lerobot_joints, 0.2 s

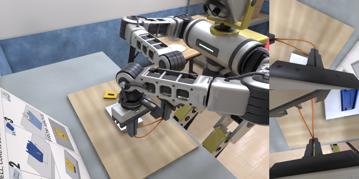R joints 100 -4 -91 89 -80 88 -95, 351 105 68, 0 0 -100, 13 -99 0, 6. L joints 107 29 -105 87 105 -84 159, 486 122 68, 0 0 -100, 97 23 0, 2. Torso joints 277. Base. Camera 667 510 555, -35 -72 -60, -90 44 -1
{"right_j1.pos": 100.0, "right_j2.pos": -3.7, "right_j3.pos": -91.4, "right_j4.pos": 88.6, "right_j5.pos": -80.0, "right_j6.pos": 88.2, "right_j7.pos": -95.5, "right_grip.pos": 5, "left_j1.pos": 106.7, "left_j2.pos": 28.8, "left_j3.pos": -105.3, "left_j4.pos": 87.4, "left_j5.pos": 105.2, "left_j6.pos": -83.9, "left_j7.pos": 159.0, "left_grip.pos": 2, "t1.pos": 276.9, "forward.pos": 0.0, "left.pos": 0.0, "turn_left.pos": 0.0}

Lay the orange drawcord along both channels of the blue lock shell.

{"right_j1.pos": 101.1, "right_j2.pos": 6.0, "right_j3.pos": -92.4, "right_j4.pos": 97.5, "right_j5.pos": -79.2, "right_j6.pos": 87.3, "right_j7.pos": -95.5, "right_grip.pos": 7, "left_j1.pos": 105.4, "left_j2.pos": 19.7, "left_j3.pos": -103.7, "left_j4.pos": 80.9, "left_j5.pos": 105.5, "left_j6.pos": -84.1, "left_j7.pos": 159.8, "left_grip.pos": 0, "t1.pos": 275.5, "forward.pos": -0.1, "left.pos": 0.0, "turn_left.pos": 0.0}
